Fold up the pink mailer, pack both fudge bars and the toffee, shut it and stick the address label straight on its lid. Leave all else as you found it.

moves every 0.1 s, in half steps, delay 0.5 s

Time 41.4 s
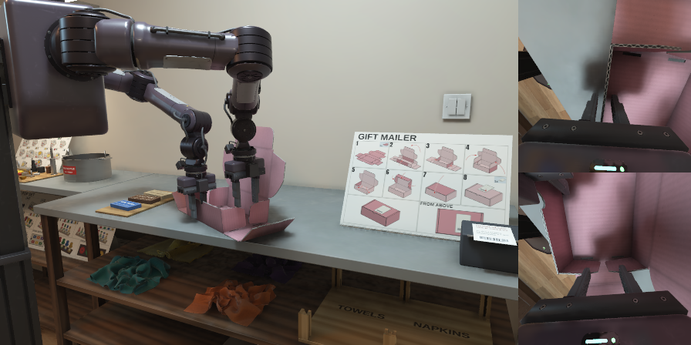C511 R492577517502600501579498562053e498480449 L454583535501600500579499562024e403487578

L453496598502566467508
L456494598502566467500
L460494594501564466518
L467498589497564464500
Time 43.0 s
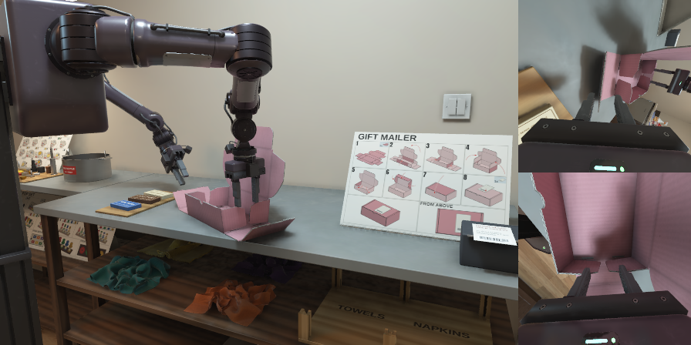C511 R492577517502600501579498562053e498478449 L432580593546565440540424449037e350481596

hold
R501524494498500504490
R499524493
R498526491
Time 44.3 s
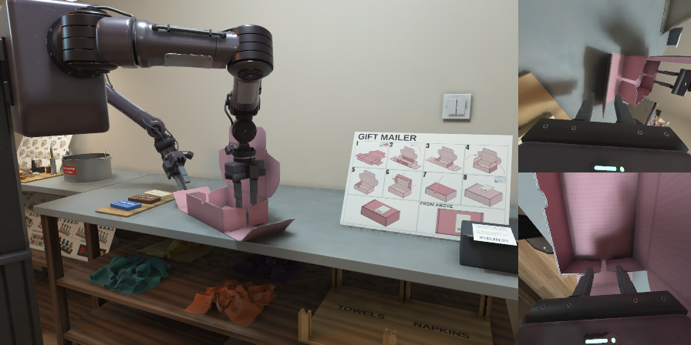C511 R492578517501600501579498562041e498479449 L433581593546565440540424449037e351483596

L512522480
L504506492
hold
hold
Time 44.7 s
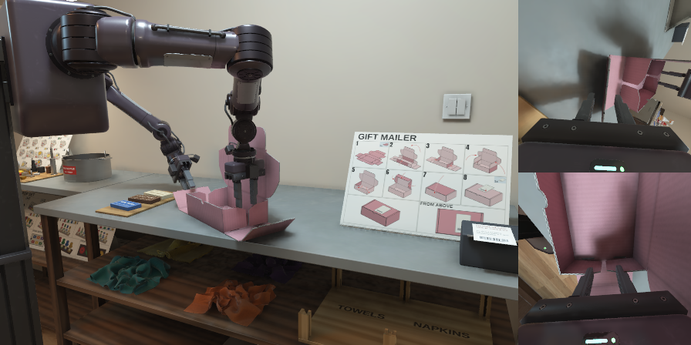C511 R492578516501600501579499562041e498479449 L440587589543567440539426446037e359486595

hold
L503496497505500503500
L510478490530500522500
L515456480553500540500
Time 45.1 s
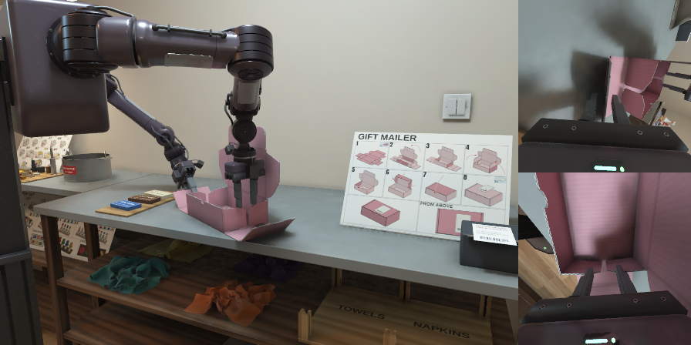C511 R492578516501600501579499562041e498479449 L442590586543567440540426446011e361488595

L518440475550500536500
L522438470537500527500
L525444464524500517500
L527452460513500510520
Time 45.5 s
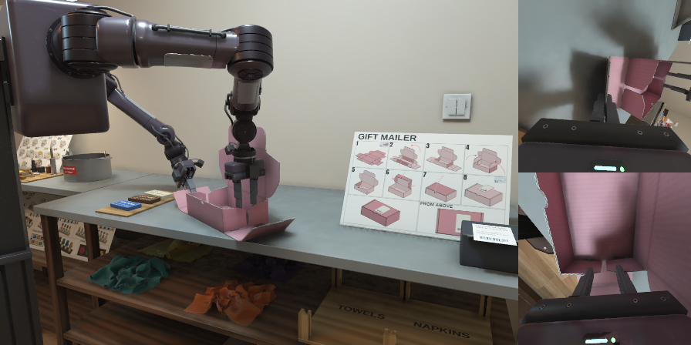C511 R491578516501600501579499562041e498479449 L443586585534581452547441435002e361483596

L519472472505500503500
hold
L505498493499500498500
L502500496
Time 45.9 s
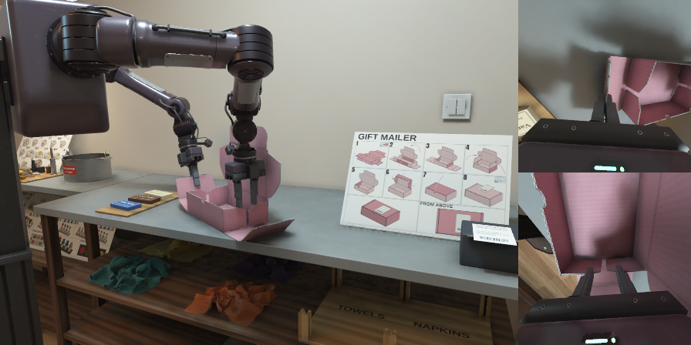C511 R492578516501600501579499562041e498479449 L446575581517595475556470423002e369469595

hold
L497498503496500498500
L479488528480500485500
L458484560463500473500e410514514
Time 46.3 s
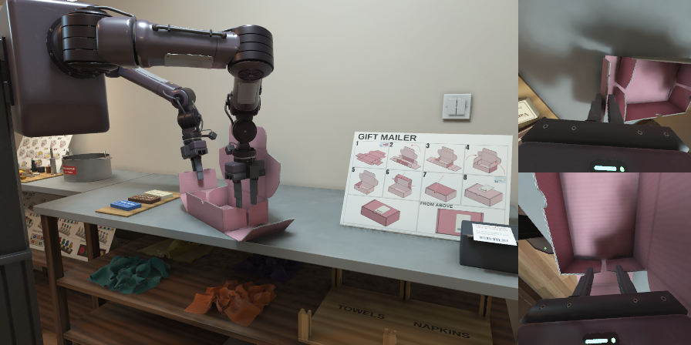C511 R492578516501600501579499562041e498479449 L448572577515596478556473422022e372468594

L437508585459500472500e418534510
L434542590463500473500e453556502
L455578559475500482500
L488592517490498490513
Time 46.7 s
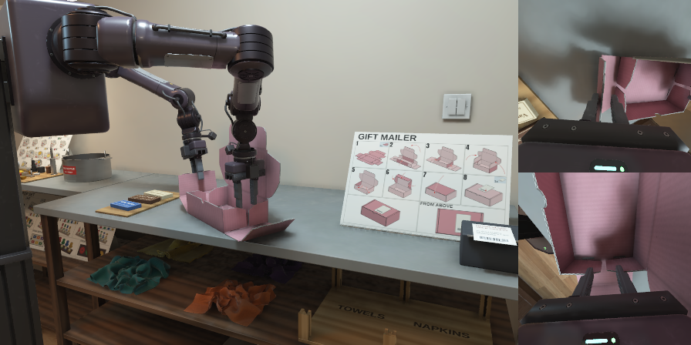C511 R492578516501600501579499562041e498479449 L445570582522592468554461425022e366469596

L522556470498494491500
L542506440503490487528
L542468438504488486500
L537450447503488485537
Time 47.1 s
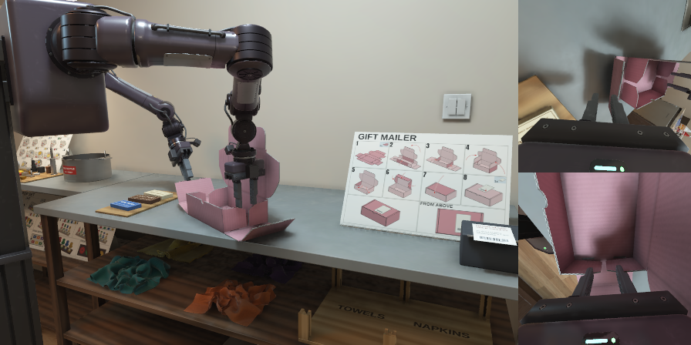C511 R491578517501600500579499562041e498479449 L434582598537577448545436437022e355478596

L538454448498486481500
L542468440494486479500
L545482435490488478491
L550490431487488477500
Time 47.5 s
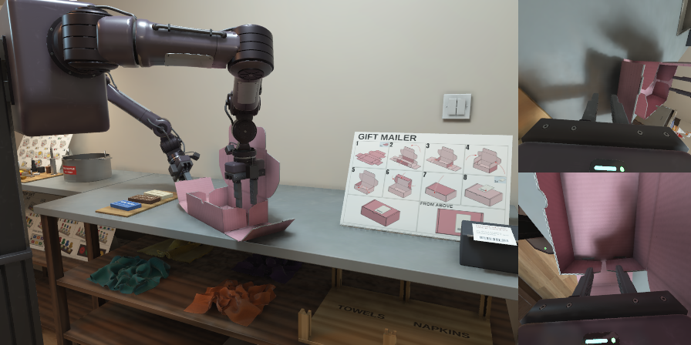C511 R492578516501600501579499562041e498479449 L441582587548574452543433440042e352484596

L552492424493490485500
L550492426506492495500e530512502
L535500448526494510500
L517508476543494524500
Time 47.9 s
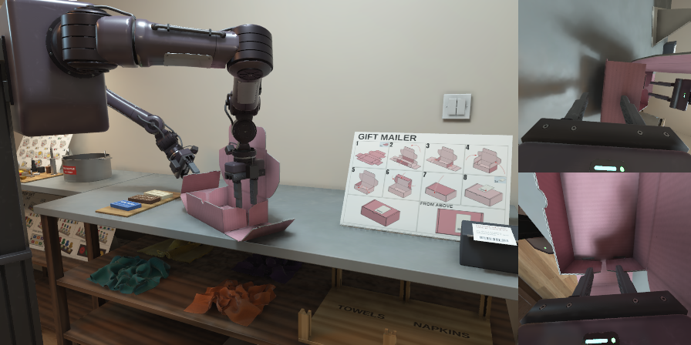C511 R492578516501600501579499562041e498479449 L451576574563562454538423448059e345486595

L508512488549496532500
L507516489550500536497
L513518497551500534500
L520520502548498528493e613486483
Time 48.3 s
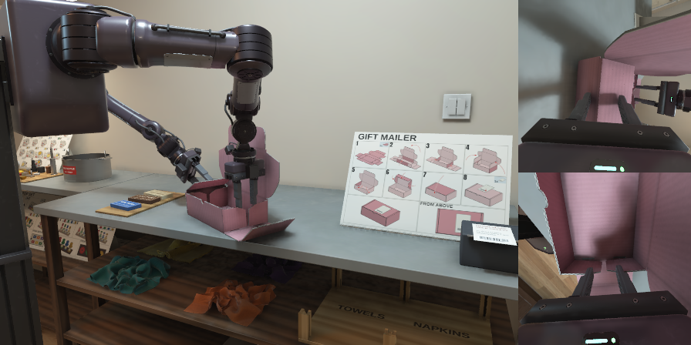C511 R491578516501600501579499562041e498479449 L459575562565567465542430442050e350489595

L518524506543498522500e606490475
L514528504536500519489
L511530507528500516500
L512530506518500509490
